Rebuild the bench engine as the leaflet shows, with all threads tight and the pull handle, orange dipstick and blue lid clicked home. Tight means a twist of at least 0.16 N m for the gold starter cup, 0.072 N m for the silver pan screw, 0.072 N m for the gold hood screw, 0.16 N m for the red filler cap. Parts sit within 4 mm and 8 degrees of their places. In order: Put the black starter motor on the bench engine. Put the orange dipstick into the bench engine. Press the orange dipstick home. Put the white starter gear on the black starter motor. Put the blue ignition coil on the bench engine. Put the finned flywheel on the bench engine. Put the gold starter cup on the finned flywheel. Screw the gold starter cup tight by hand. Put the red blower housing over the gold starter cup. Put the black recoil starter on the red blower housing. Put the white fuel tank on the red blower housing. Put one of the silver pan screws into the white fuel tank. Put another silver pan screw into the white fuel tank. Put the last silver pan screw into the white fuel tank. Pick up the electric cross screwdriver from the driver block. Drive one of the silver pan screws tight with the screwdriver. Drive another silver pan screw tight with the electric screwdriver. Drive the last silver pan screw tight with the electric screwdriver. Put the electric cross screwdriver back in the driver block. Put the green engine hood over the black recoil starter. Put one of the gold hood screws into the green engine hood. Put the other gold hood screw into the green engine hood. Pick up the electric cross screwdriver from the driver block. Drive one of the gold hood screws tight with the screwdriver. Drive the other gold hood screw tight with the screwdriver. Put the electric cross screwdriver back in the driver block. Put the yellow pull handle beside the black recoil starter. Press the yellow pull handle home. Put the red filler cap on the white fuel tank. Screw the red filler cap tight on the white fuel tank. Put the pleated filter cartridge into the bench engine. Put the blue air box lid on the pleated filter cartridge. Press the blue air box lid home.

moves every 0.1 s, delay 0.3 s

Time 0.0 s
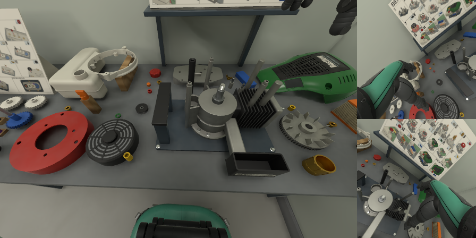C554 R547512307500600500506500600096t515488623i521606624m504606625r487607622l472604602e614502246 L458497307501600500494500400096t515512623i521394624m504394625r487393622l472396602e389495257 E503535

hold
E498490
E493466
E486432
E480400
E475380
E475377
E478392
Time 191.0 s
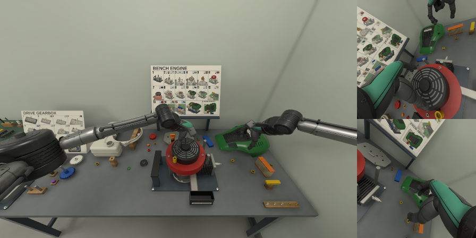C537 R582607350500600500500500600059t515510625i524584626m506584626r490540566l479539559e623538253 L507605348501600500435500424096t515511624i524397625m506398626r490460566l479461559e414558294 E500535

L447510512504485498500t500499500i500502500r500500501l500499500
L447511512504485498500t500499499i500503499m500504500r500500501
L448510512505485498500t500502499i500501500
L448510512505484498500t500496500i500502500m500504499r500500499
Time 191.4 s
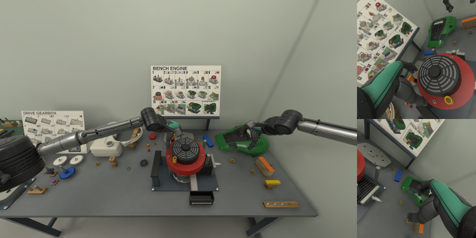C537 R582607350500600500500500600059t515510625i524584626m506584626r490540566l479539559e623538253 L491608353503600504447505415081t515500626i523404626m506404625r490460565l478461559e404558288 E500535

L448511512504484499500t500485501i500508501m500508500r500500497l501500498e479498479
L448510512504484499500t500498500i500501500m500501500r499500500l501500500
L448510512505485499500t500504499i500498499m500497500r500500501
L448511512505485500500i500496499
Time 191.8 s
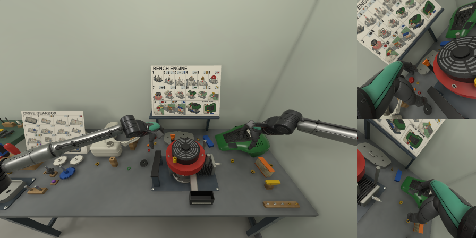C537 R582607350500600500500500600059t515510625i524584626m506584626r490540566l479539559e623538253 L469613359504599511468512406075t515498625i523408626m506409625r490460566l478461559e393560278 E500535

L448510513505484500500i500498500m500497500
L448510513505484500500
L448510512505484500500e493499490
L449511512505484501500
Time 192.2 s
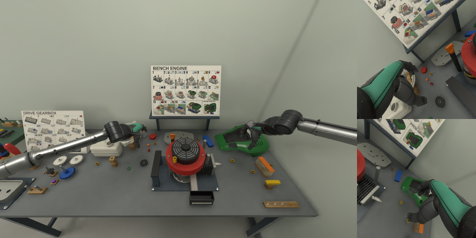C537 R582607350500600500500500600059t515510625i524584626m506584626r490540566l479539559e623538253 L447617364502598518490519402076t515499624i523408625m506408625r490460566l479461559e386560270 E500535

L449510513505484501500
L449510513505485501500
L449510512505485502500
L449511512504486502500
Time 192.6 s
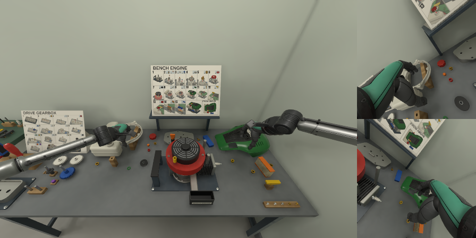C537 R582606350500600500500500600059t515510625i524584626m506584626r490540566l479539559e623537253 L424621370497597525513525404077t515499624i523407626m506407625r490460566l479461559e383560265 E500535

L453510512503490501500
L458508511502495501500e501499502
L469505508501498501500
L481503504
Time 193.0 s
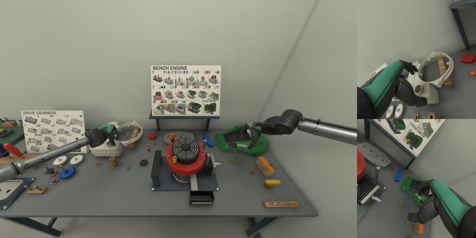C537 R582606350500600500500500600059t515510625i524584626m506584626r490540566l479539559e623537253 L405625375490595529530531410077t515499624i523407626m506407625r490460566l479461559e383562264 E500535

L492502501
hold
hold
hold
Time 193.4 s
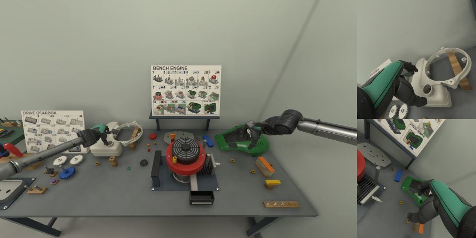C537 R582606350500600500500500600059t515510625i524584626m506584626r490540566l479539559e623537253 L391628379488595530535533412077t515499624i523407626m506407625r490460566l479461559e383562265 E500535

hold
L499508501
L498518502
L498527503500499500500
L498531503
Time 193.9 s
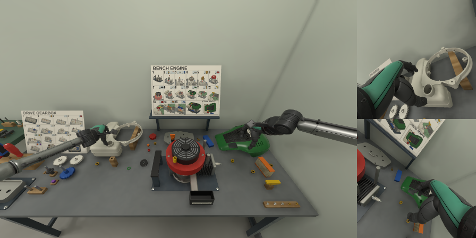C537 R582606350500600500500500600059t515510625i524584626m506584626r490540566l479539559e623537253 L391628379488594530534533412077t515499624i523407626m506407625r490460566l479461559e383562265 E500535

L499530502
L499525500500500500500t500496500i500502500m500503500
L500519500t500494500i500504500m500505500
L500513500t500494500m500505500
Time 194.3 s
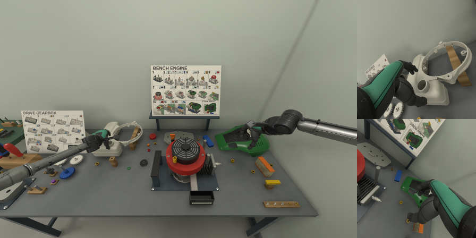C537 R582606350500600500500500600059t515510625i524584626m506584626r490540566l479539559e623537253 L390639380488595530535533412077t515499624i523407626m506407625r490460566l479461559e387567267 E500535

L501507500t500494500i500504500m500505500
L499502499t500495500i500504500m500505500
Lt500495500i500504500m500505500
Lt500495500i500504500m500505500
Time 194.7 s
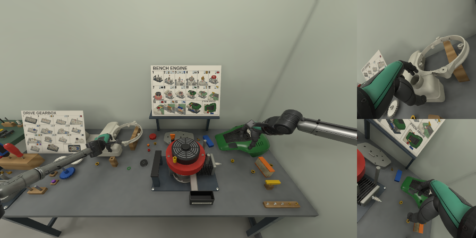C537 R582606350500600500500500600059t515510625i524584626m506584626r490540566l479539559e623537253 L389648380488595530535532412068t515494624i523411626m506412625r490460566l479461559e391572269 E500535

Lt500496500i500504500m500505500
Lt500501500i500504500m500505500
Lt500501500i500504500m500499500
Li500505500m500499500
